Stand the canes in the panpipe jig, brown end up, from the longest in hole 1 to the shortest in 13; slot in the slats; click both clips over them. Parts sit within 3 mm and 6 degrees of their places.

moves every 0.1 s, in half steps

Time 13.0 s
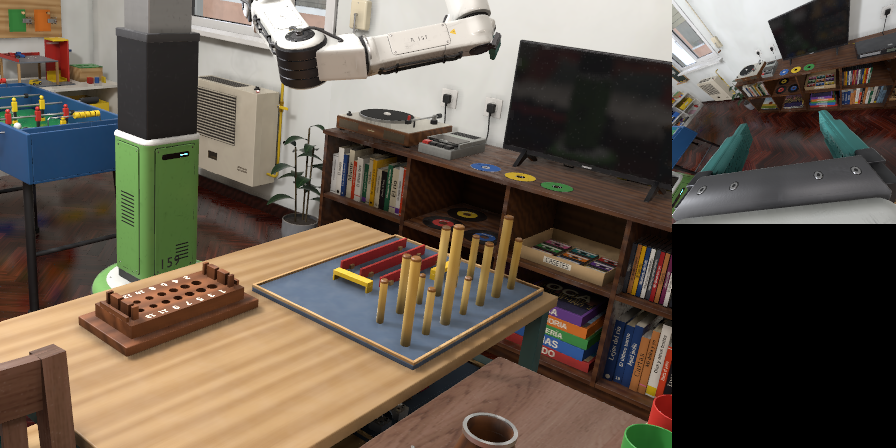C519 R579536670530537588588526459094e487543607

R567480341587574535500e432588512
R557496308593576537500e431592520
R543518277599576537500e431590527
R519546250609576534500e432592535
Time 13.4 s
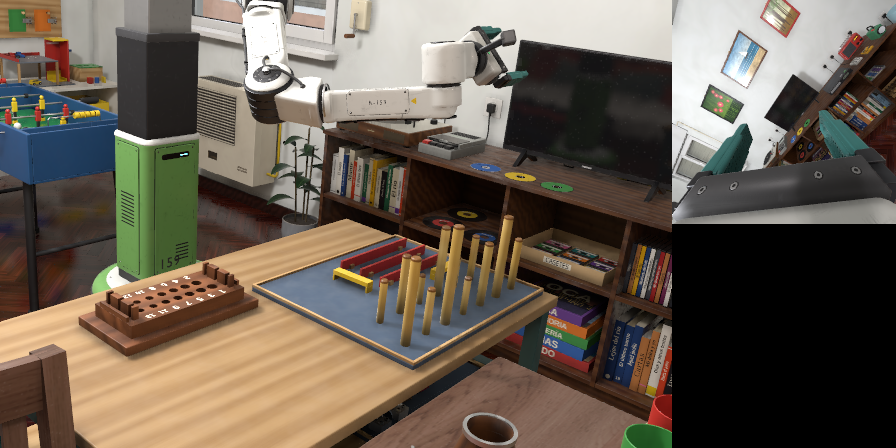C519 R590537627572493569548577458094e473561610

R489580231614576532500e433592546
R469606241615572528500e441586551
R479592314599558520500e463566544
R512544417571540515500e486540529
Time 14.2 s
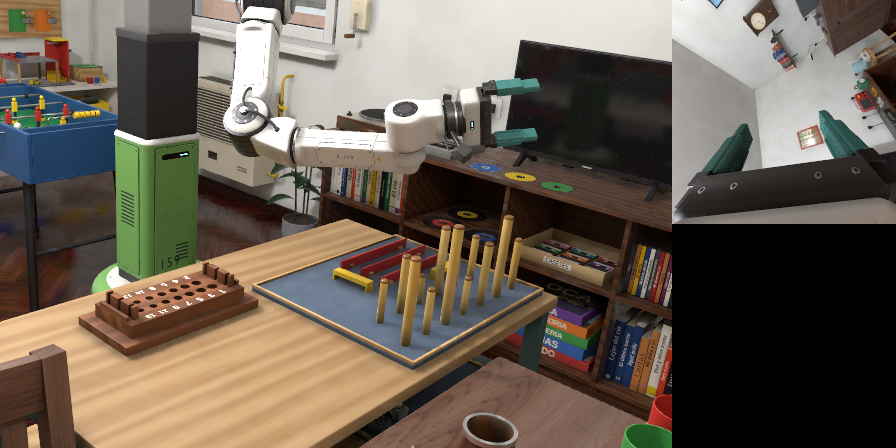C519 R595553584598480493521590539094e462581622

R528486529542520506500
R520492533544518507500
R511492534543518505500e509512510
R506498536543520505500e509512510
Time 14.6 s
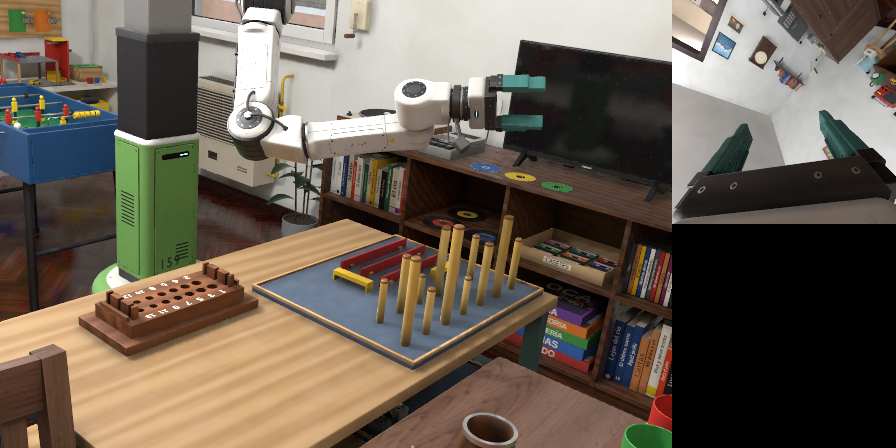C519 R598552590596489475525574563094e464583625

R503506533542520508500e512508508
R512530527538518518500e519496500
R530568517527512537500e531476484
R545600510513504553500e543460469
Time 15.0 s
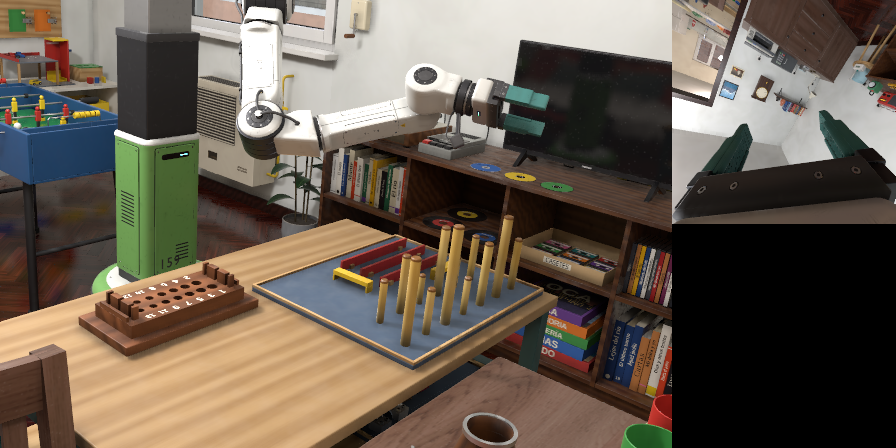C519 R601559595593509464523561576094e468583624

R545614512503496563500e549450464
R534608518501492564500e550446467
R521590520498488561500e549442471
R510572519495482556500e544440471
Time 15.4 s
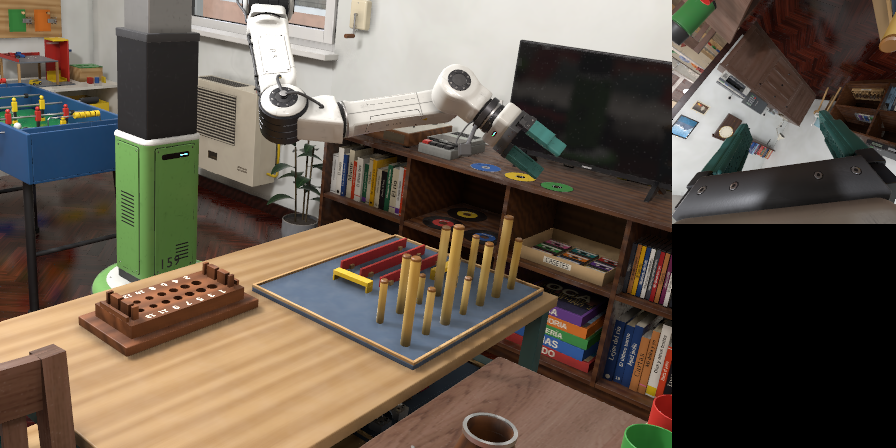C519 R609583599579553470486564576094e479572618

R505552517495478549500e539438474
R500538517495476545500e537438475
R497530516496474541500e535438479
R490524516497474539500e534440482
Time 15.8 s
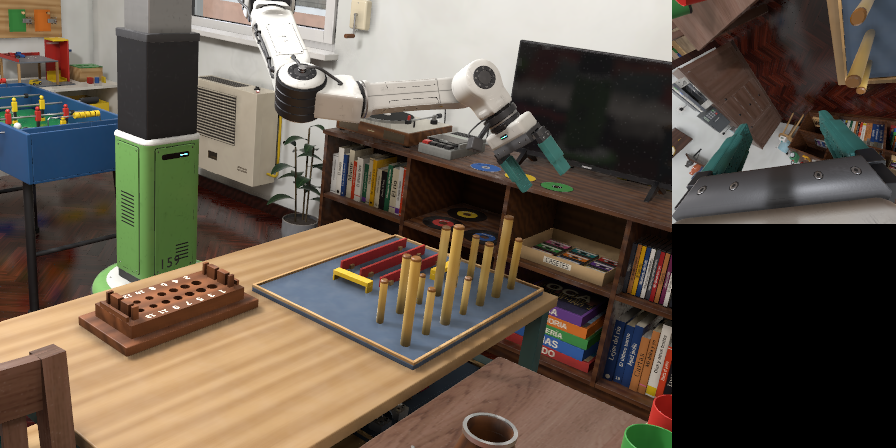C519 R609591602565573479457558569094e486560613

R482518509499478538500e528444487
R466518488499484538500e520446486
R444516459501490539500
R423514435503496539500
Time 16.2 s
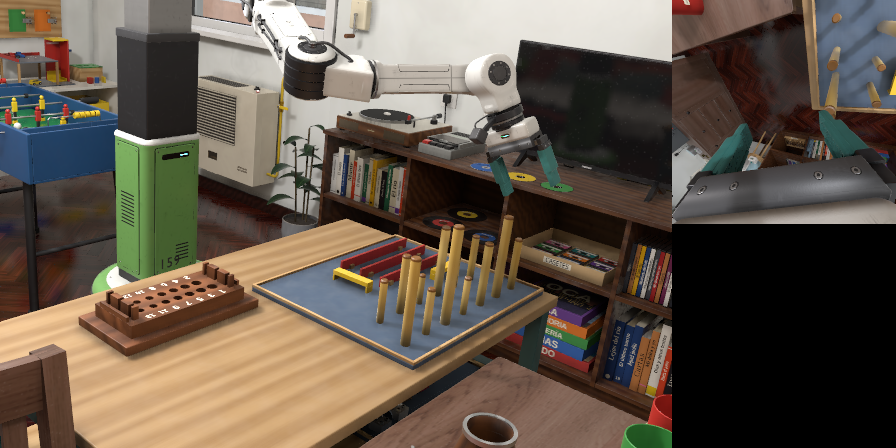C519 R602595599545588486434543562094e490548609

R412510426504502537500
R408504429506504536500e486458485
R412498437508504532500e484458486
R419492448509502529500e485462488
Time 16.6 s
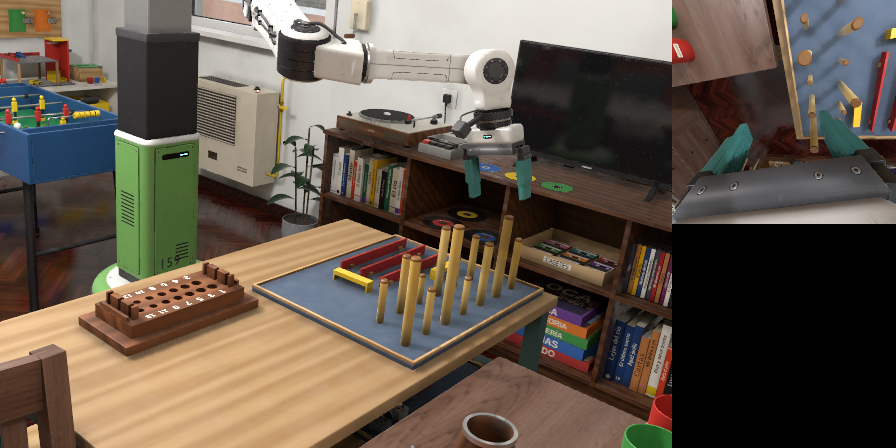C519 R581596583518598490426520565094e487540606

R427492459508502524500e486470491
R435488467508502520500e486470491
R444488472509500516500
R456488480508500513500
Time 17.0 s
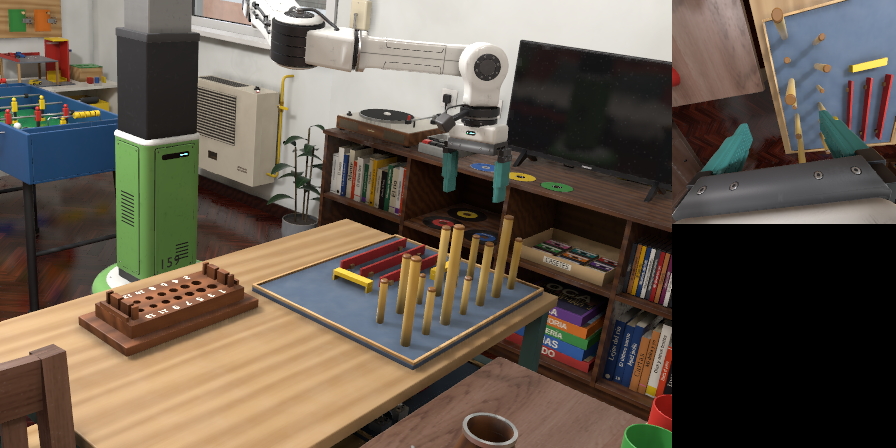C519 R568594576505600497425506566094e484534604

R465488485507500511500
R474490491506500508500
R483494494
R492498497
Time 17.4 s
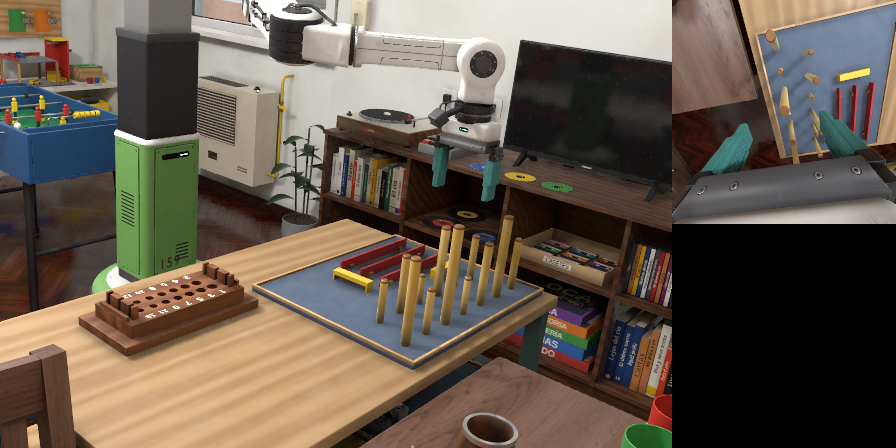C519 R564592574500600500425500566094e483533604

hold
hold
R500520500500500500460e502504501
R499542502499500502460e503512503
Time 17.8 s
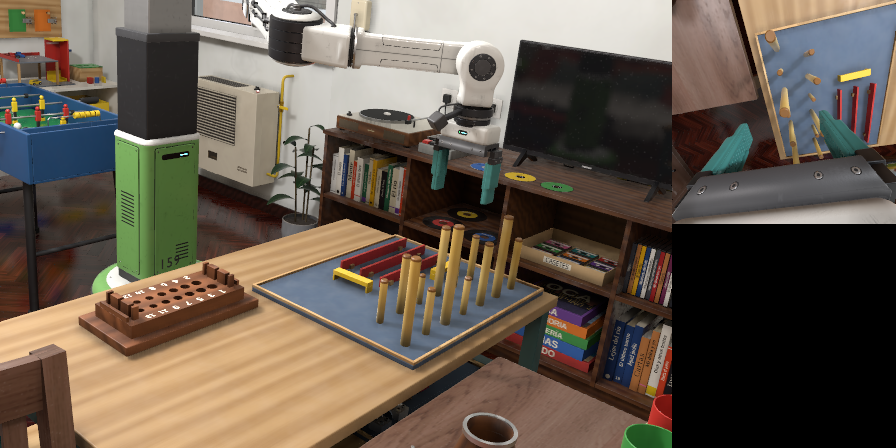C519 R564595574500600500425500566094e483533604

R501558503499500502460
R504562501500500500500
R503556499500500500460
R500548500500500500460
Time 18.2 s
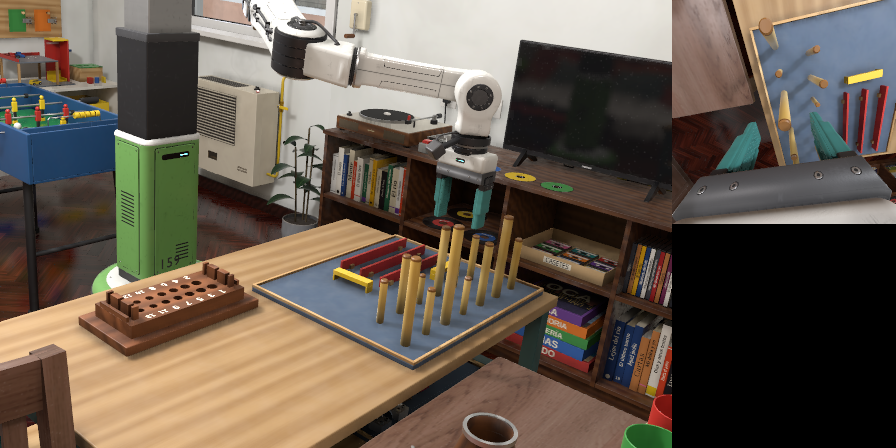C519 R564607574499600500425500566066e484539605

R499540502500500500460
R499532502500500500460
R500516500500500500460
R500504500500500500460
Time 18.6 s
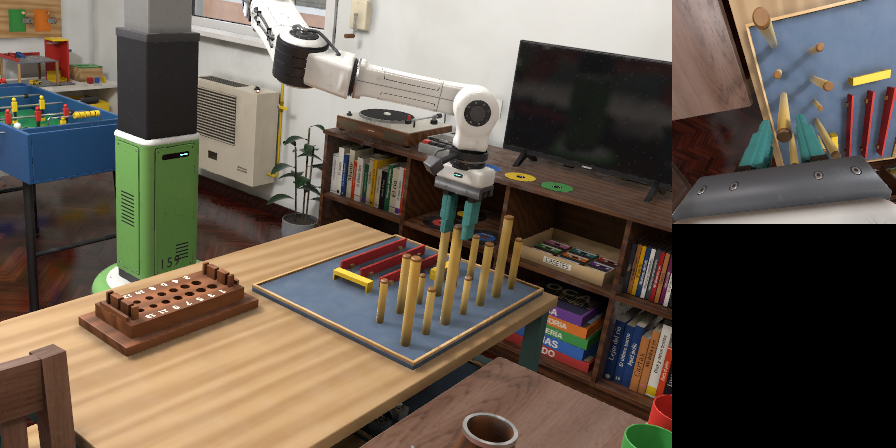C519 R564613575499600500425499566030e485543606

R500498500498500499466
hold
R498500499500500500500
hold
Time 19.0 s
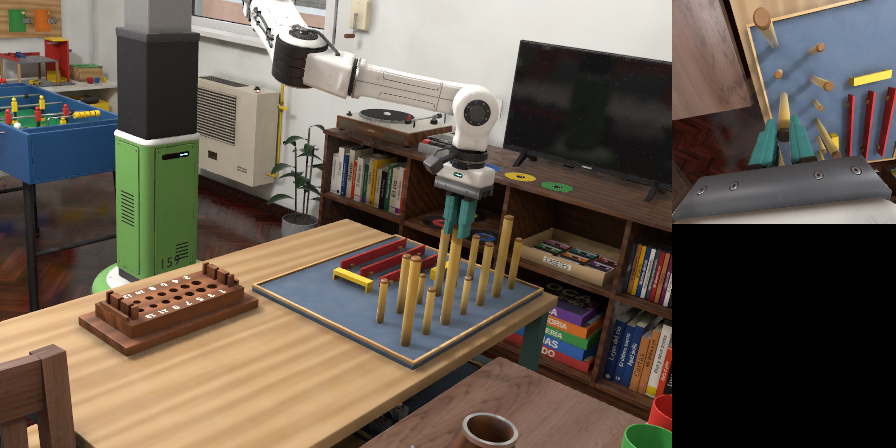C519 R564613575500600500425500566019e485543606

hold
R500480500
R500456500
R496428499e491460488
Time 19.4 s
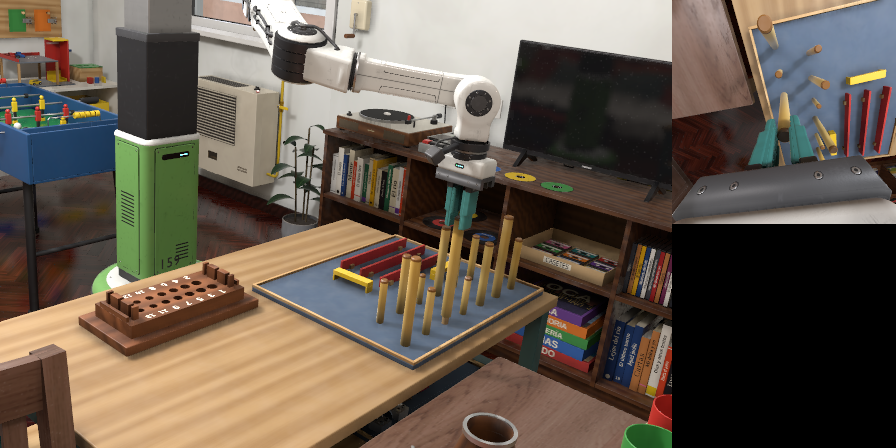C519 R564609574499600500425500566019e485541606

R490414499e481452487
R467410491e466452484
R441418486e440456483
R419434482e421468485
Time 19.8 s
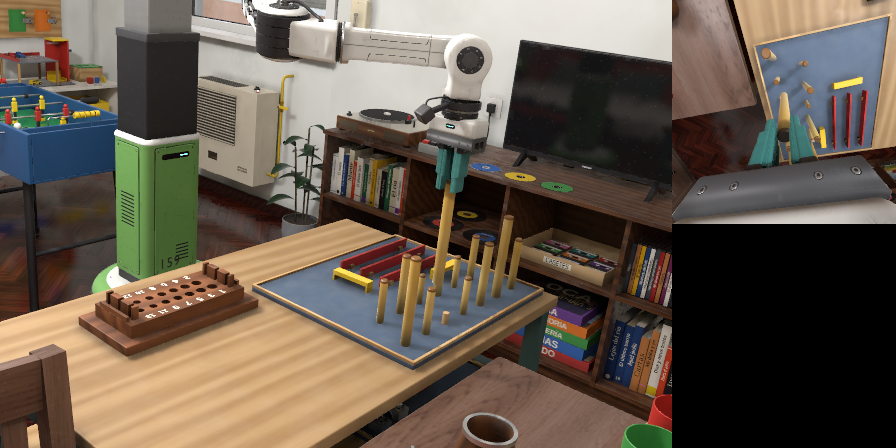C519 R557591573500600499425500566019e477531602

R408448484e413478488
R398460487e400482494
R395468492e401484499
R392476500e394490507
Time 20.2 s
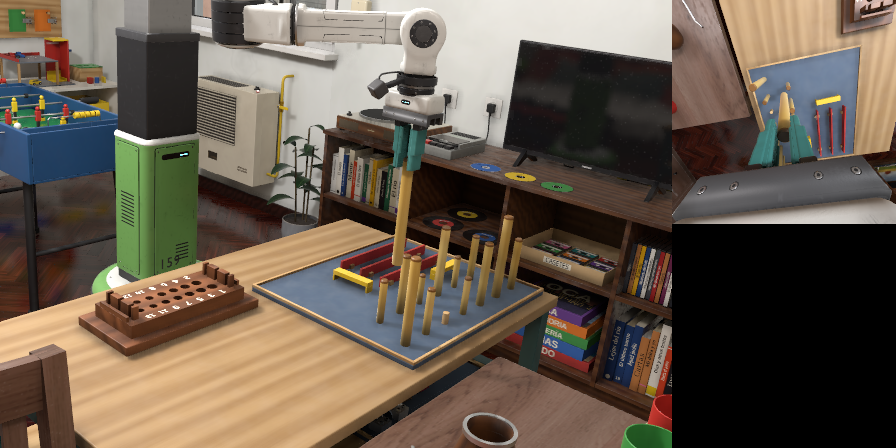C519 R534581570500600499425500566019e456527601

R390482504e393494513
R389490507e400498518
R390492510e398498525
R392498513
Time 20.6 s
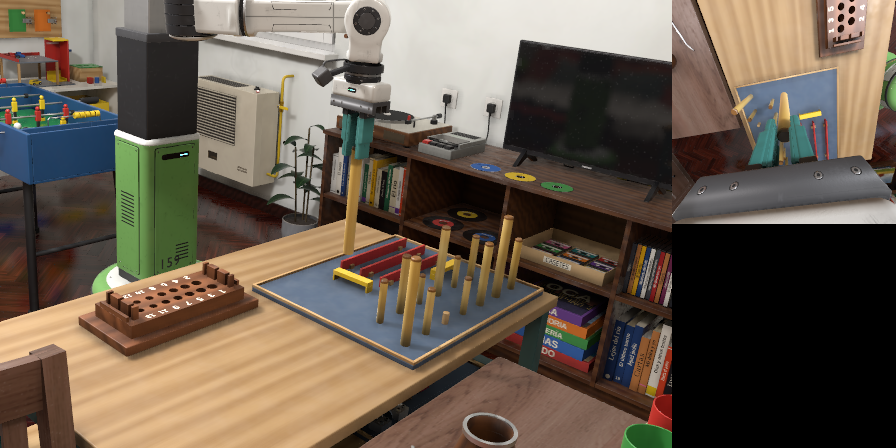C519 R511579572500600499425500566019e434526605

R390506512
R390508510
R390514510e411510547
R393516509e414506552
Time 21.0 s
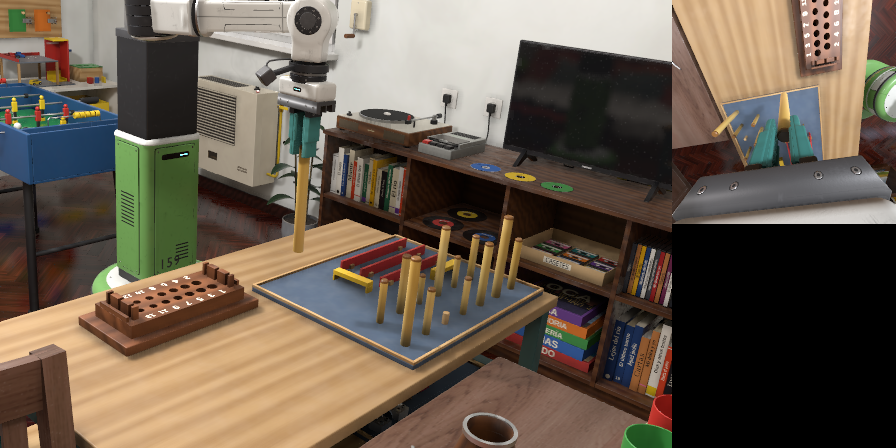C519 R490581574500600500425500566019e414529614

R393518509500500500500e419510556
R393524509e424516560
R393526509e429516562
R395530508e438516561
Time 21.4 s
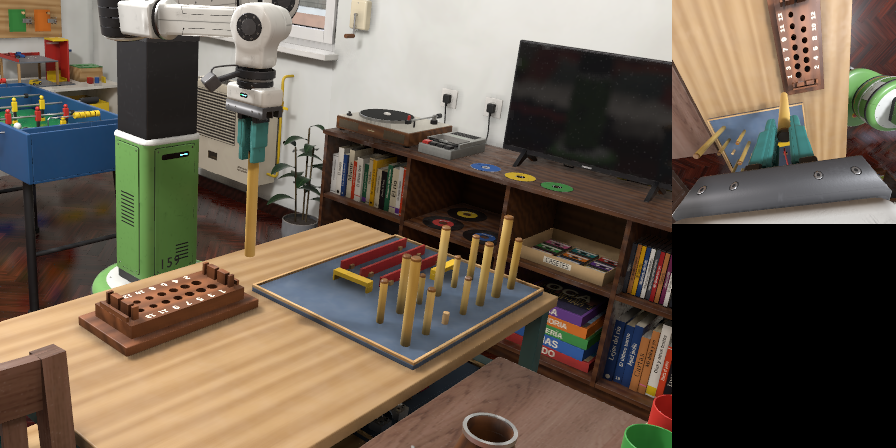C519 R468586576500600500425500566019e398531626

R402536508e444518561
R424552505
R452568504
R478562503
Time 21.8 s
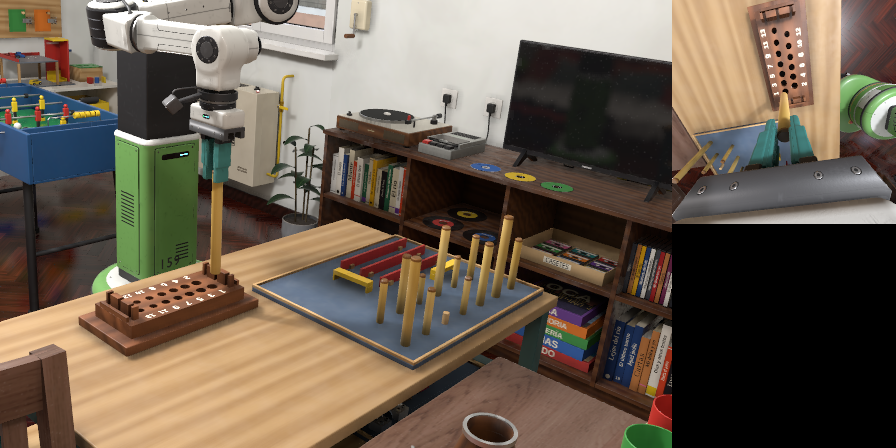C519 R451598577500600500425500566019e390537637

R491544501
R498520499
R502506501
hold
